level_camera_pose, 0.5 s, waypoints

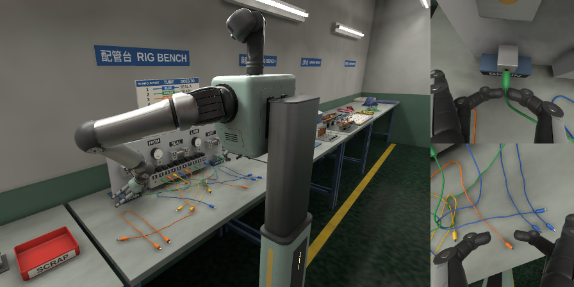R 96 498 1281, -8 98 18, 90 0 44, 36, tips 0 -28 129, 23 103 129, 0 26 131, -23 99 132. L -424 587 1050, -45 78 43, 69 0 72, 3, tips 0 16 129, 23 -99 133, 0 -5 129, -23 -100 132. Base. Camera 637, -1 29 96, 100 2 0
R524625570492598518590500544036t500500500i500500500m500500500r500500500 L394647513455578543569500572003t500500500i500500500m500500500r500500500 B500500500

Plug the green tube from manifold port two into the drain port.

Rr500505496 L393647514454578543569500572000t500481489i500511508m500524482r500511508
